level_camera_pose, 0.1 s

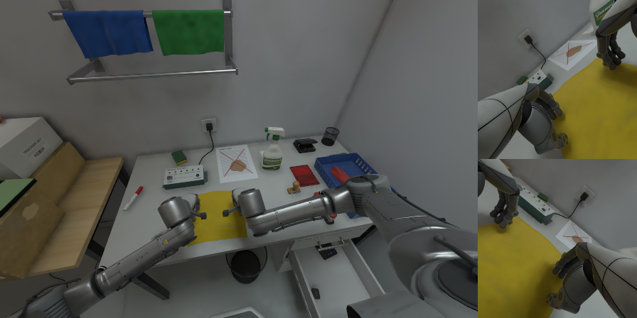R -2 690 417, 0 100 0, -25 0 97, 36, tips 14 25 134, 25 77 135, 7 77 135, -11 77 132. L -188 690 390, 0 100 0, 4 0 -100, 35, tips 14 -25 134, 25 -77 135, 7 -77 135, -11 -77 132. Base. Head -11 43. Camera 1456, 0 68 73, 100 0 0
R500673354500600500475500597036t500500500i500500500m500500500r500500500 L453672348500600500504500400035t500500500i500500500m500500500r500500500 B500500500 E500500

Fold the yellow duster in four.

R500676354500600500475500597036 L453676347500600500504500400035
